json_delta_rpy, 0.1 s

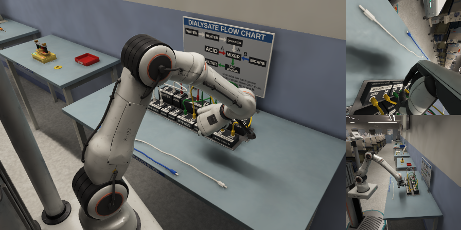R 622 180 106, 62 51 -60, -78 47 -41, 9, tips 24 45 155, 25 89 157, 9 61 105, -14 57 94, -31 55 85. Base. Camera -34 -521 836, 44 69 -57, 82 -56 -5

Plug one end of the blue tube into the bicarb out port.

{"arm": {"position": {"x": 10.1, "y": 9.0, "z": -13.3}, "rotation": {"roll": -0.6, "pitch": -0.9, "yaw": 1.9}, "grip": 0.06}}
